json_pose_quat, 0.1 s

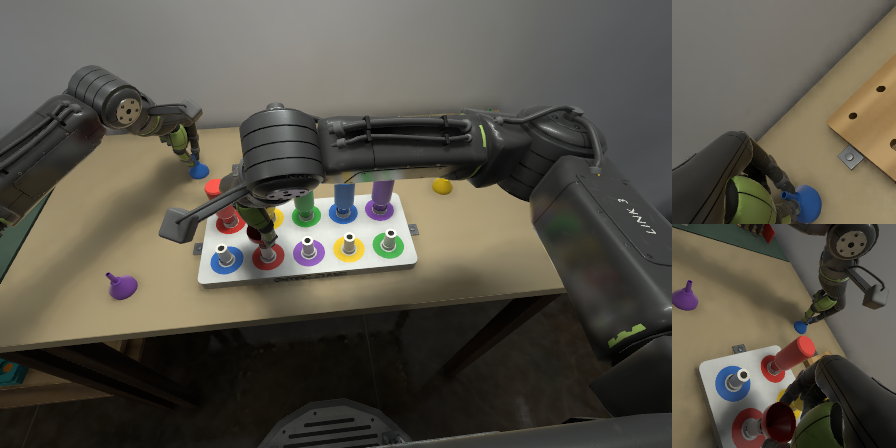R 390 78 97, -2 -6 -100, 81 58 -5, 22, tips 15 21 124, 15 70 125, 6 45 63, -10 42 56, -22 42 51. L 628 231 42, 0 0 -100, -99 16 0, 0, tips 14 -36 124, 17 -54 125, 6 -44 70, -10 -40 61, -21 -39 56. Base. Camera 97 -6 485, 60 -6 -80, -10 -99 0
{"right": {"position": [0.390, 0.078, 0.097], "rotation": [0.008, 0.458, 0.889, -0.031], "gripper": 0.022, "thumb": [0.015, 0.021, 0.124], "index": [0.015, 0.070, 0.125], "middle": [0.006, 0.045, 0.063], "ring": [-0.010, 0.042, 0.056], "little": [-0.022, 0.042, 0.051]}, "left": {"position": [0.628, 0.231, 0.042], "rotation": [0.001, -0.647, 0.762, 0.002], "gripper": 0.000, "thumb": [0.014, -0.036, 0.124], "index": [0.017, -0.054, 0.125], "middle": [0.006, -0.044, 0.070], "ring": [-0.010, -0.040, 0.061], "little": [-0.021, -0.039, 0.056]}, "base": [0.000, 0.000, 0.000]}

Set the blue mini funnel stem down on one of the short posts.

{"right": {"position": [0.390, 0.078, 0.088], "gripper": 0.007, "thumb": [0.015, 0.029, 0.123], "index": [0.016, 0.061, 0.123], "middle": [0.006, 0.044, 0.063], "ring": [-0.011, 0.043, 0.056]}, "left": {"thumb": [0.016, -0.043, 0.122], "index": [0.018, -0.047, 0.123], "middle": [0.006, -0.044, 0.067], "ring": [-0.010, -0.040, 0.059], "little": [-0.020, -0.039, 0.054]}}
